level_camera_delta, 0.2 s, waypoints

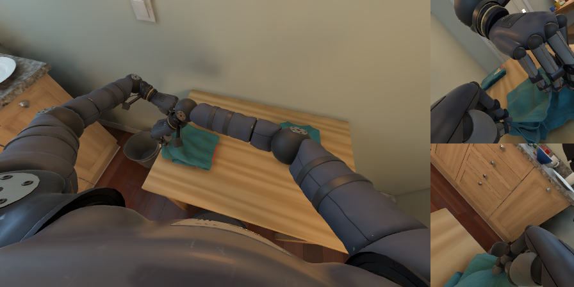R -199 572 319, -4 100 0, -100 -4 2, 0, tips 9 56 118, 20 38 121, 3 59 130, -13 47 122, -28 49 109. L -164 573 442, 41 90 -17, -83 44 34, 0, tips 15 -41 124, 22 -51 126, 3 -46 124, -13 -47 122, -28 -49 109. Camera 1432, 0 87 49, 100 0 0

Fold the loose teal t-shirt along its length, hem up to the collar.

R497513501500499503500t510525484i498488493m502478489r500500500l500500500 L497512500500501498500t506460476i495526486m502509494r500499500l500499500
